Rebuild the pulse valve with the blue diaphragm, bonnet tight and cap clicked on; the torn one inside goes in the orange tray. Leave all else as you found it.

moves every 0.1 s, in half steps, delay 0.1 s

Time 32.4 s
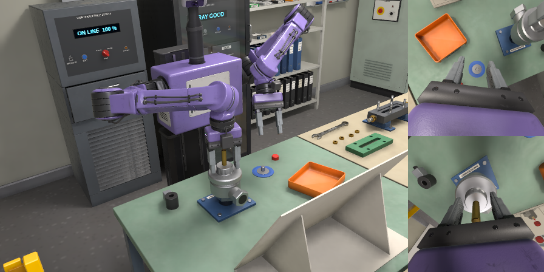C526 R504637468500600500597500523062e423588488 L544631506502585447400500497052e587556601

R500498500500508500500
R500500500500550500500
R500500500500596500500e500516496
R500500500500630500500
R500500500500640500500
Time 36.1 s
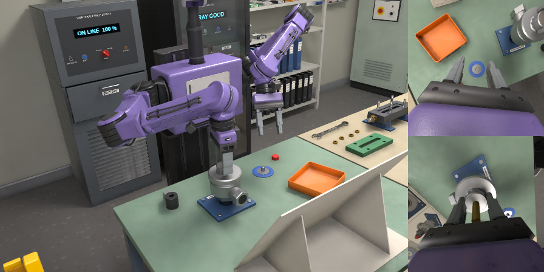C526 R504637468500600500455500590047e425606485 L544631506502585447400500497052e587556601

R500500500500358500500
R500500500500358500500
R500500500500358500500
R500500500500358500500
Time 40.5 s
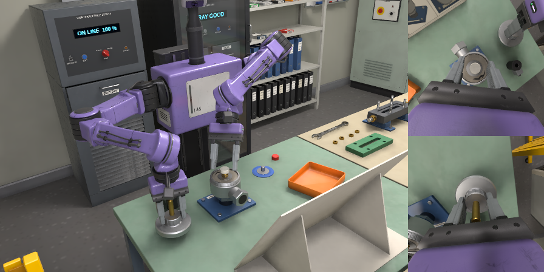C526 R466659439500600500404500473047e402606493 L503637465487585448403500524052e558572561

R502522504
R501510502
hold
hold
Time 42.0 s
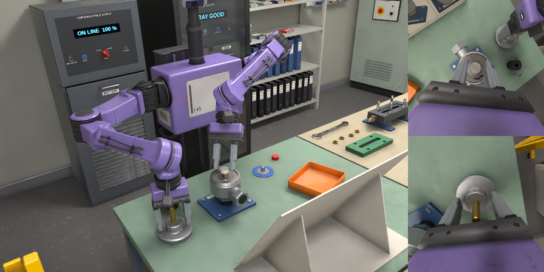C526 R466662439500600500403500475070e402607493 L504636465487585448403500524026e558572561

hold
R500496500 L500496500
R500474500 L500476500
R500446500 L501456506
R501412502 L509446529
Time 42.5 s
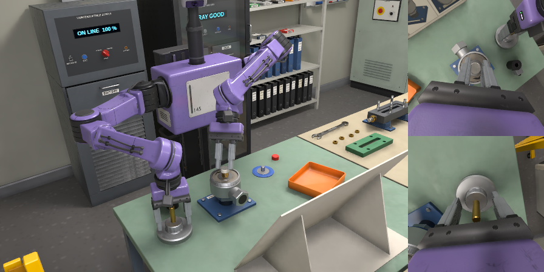C526 R466660439500600500403500475070e402606493 L503634465487585448403500524025e558571562

R502390504499500498500 L518452558
R516380510493494494500 L526470589
R532384521485486491500e497474503 L531492609e555444571
R556404536478478486500 L533518619
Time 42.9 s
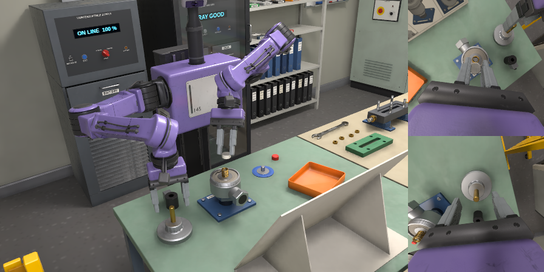C526 R467641440502600498404502473070e402599493 L506627476487584448403500523025e566562571

R575426549473476484500 L534538616
R589454558473474484500 L531564605504498498500
R595470562471474485500 L527586591
R596484564469474486500 L521606570
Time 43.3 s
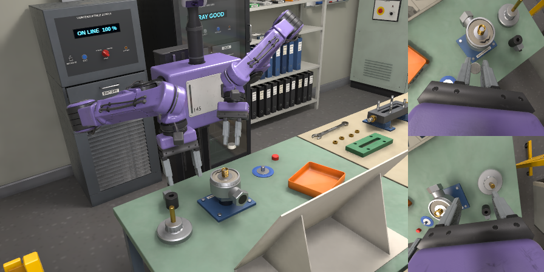C526 R481628449513598482409504459070e402598494 L512634495488584448403500523025e573557581

R598492565469474486500 L515614551
R599502567470476487500 L509614533
R594512565473478488500 L505606520e482522462
R572532551479484492500 L502586510e482522462
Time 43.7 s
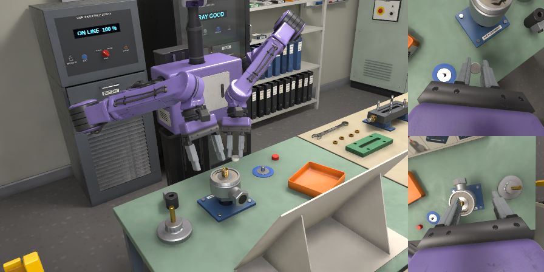C526 R498627460524591467417502445070e406599492 L514654504488585449403500523025e572559577

R546548532486488493500e514524491 L502562504e488522470
R522554514e505528496 L499538503e495518480
R507550506 L498526501e499514487
R500536500 Le498506492
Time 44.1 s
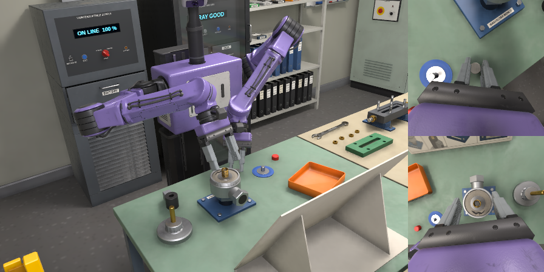C526 R506635466529587461421500439070e407603490 L515664505488585449403500523025e571563573

R500524500
R500512500
hold
hold
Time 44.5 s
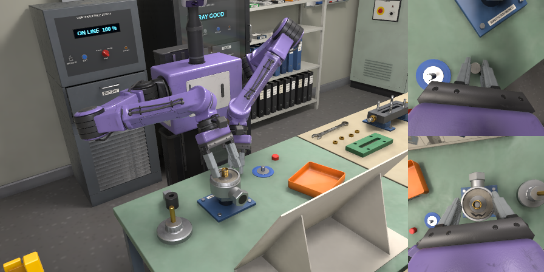C526 R506639466530587462421500439070e407604490 L515665505488585449403500523025e570563572

L500500500
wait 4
R500500500
hold
hold
R500502500500500500460 L500500500500500500527
R500500500500500500460
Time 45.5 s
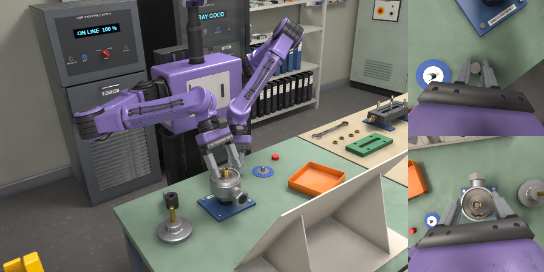C526 R506639466530587462421500439052e407604490 L515666505488585449403500523025e570563572

R500500500500500500460
R500500500500500500470
R500500500
hold
R500486500 L500486500
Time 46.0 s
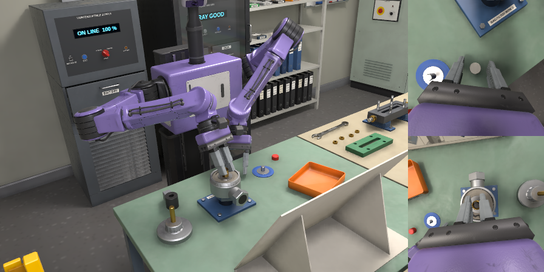C526 R506639466530587462421500439019e407604490 L515666505488585449403500523052e570563572

R500464500 L500460500
R490446498500502500500 L501426497498500501500
R472442491500508500500 L498396492
R442450479500516500500 L493382481
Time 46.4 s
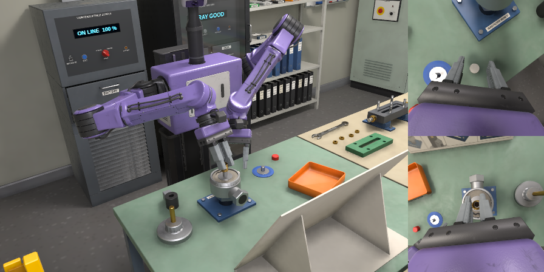C526 R504632465529587461420500440019e406601491 L515655504488585448403500523052e572559578

R409466465500524500500 L488378464
R386480454501532502500 L481386445
R373490449501538502500 L476400425498500501500
R373494449501540502500 L472422407
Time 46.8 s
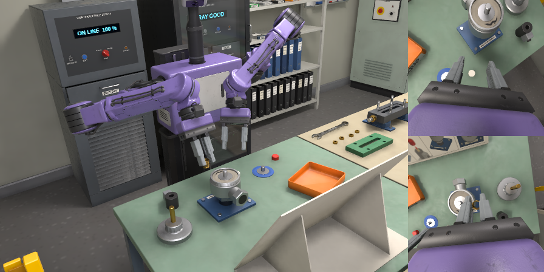C526 R486627458522587457411500455019e395601497 L512634496488584448403500523052e572556581

R378498451501536502500 L469444391498502501500
R395500458498530501500 L468470383
R416500466498522501500 L466490379
R444500479499514503500 L471516394
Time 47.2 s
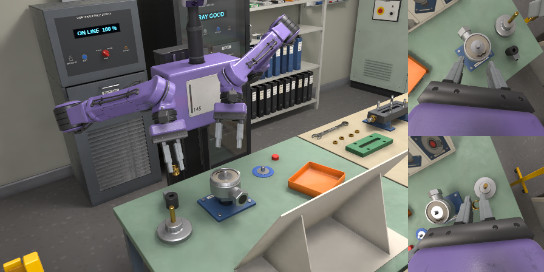C526 R467627450514587453404500473019e385603505 L506627476487585448403500524052e564563569

R473500488501506502500 L478540424496500502500e452546449
R492500497 L489554457
L498556481496500500500
L499546494
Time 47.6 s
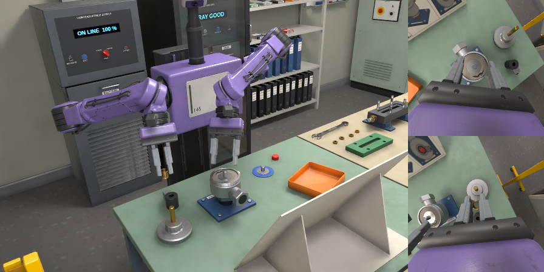C526 R463627448512588453403500476019e384604507 L503635465487584447403499524052e558570562

L500534500
L500520500
hold
hold
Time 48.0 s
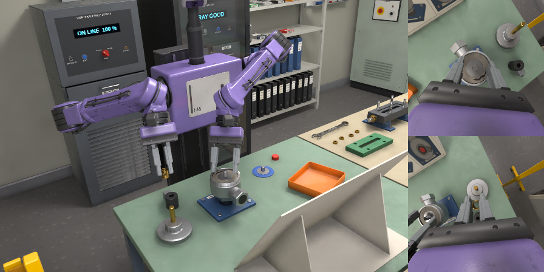C526 R463627448512588453403500475019e384603507 L503639465487584447403500524052e558572561

hold
L500500500500500500460
L500500500500500500460
L500500500500500500460
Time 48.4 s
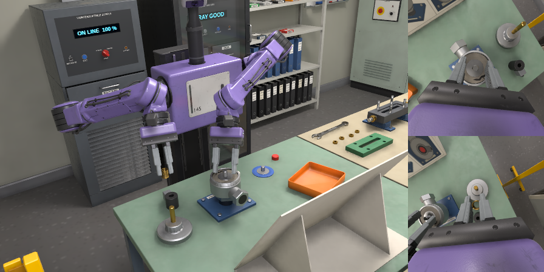C526 R463627449512588453403500475019e384603507 L503639465487584447403500524013e558572561

L501500502500500500487
hold
hold
L500496500
L500476500
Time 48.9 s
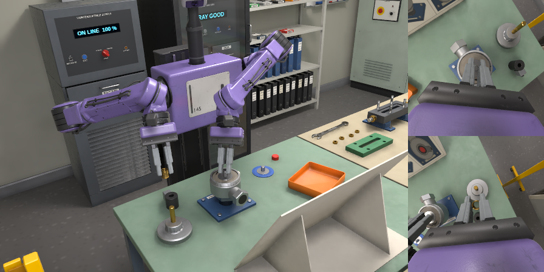C526 R463627449512588453403500475019e384603507 L504639465487584447403500524013e558571561

L508456503500498500500
L535448513500494500500
L569456525500490500500
L602470534500484500500
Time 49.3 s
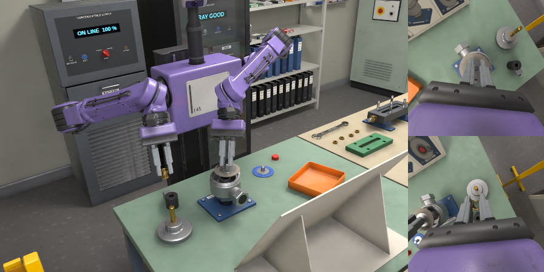C526 R463627448512588453403500475019e384603507 L508632467489583446402500521013e561568564

L622484540500480500500
L629494542500478500500e565470560
L632500543502476499500e562474562
L631504541502474499500e556480560
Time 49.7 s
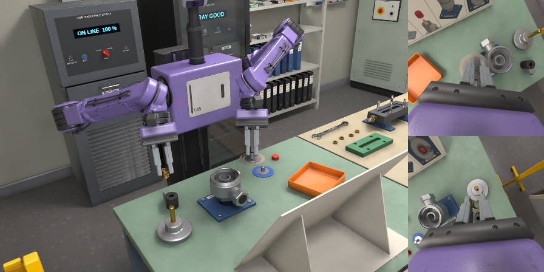C526 R464627448512588453403500475019e384603507 L530630474495583445400500509013e573562575

L633508540502472499500e553488557
L633514535500472500500e549494554
L634522533500472500500e547500549
L632532529500474500500e543506540
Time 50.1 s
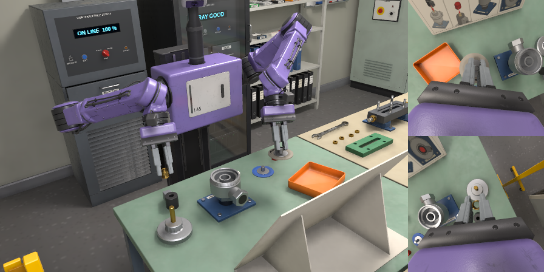C526 R463627449512588453403500475019e384604507 L554632481504583445400500492013e583561585

L625544524502476499500
L609564516502478499500
L587576508500482500500
L556578503500486500500
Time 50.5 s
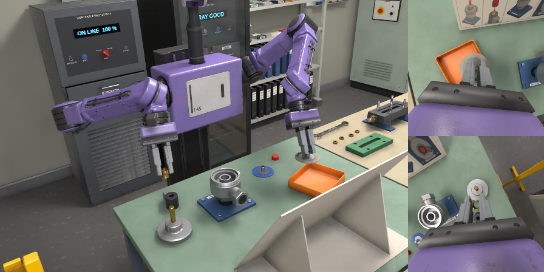C526 R464627449512588453403500475019e384603507 L574642484512584446402500478013e589564588

L529562500
L506538499
hold
L498502501
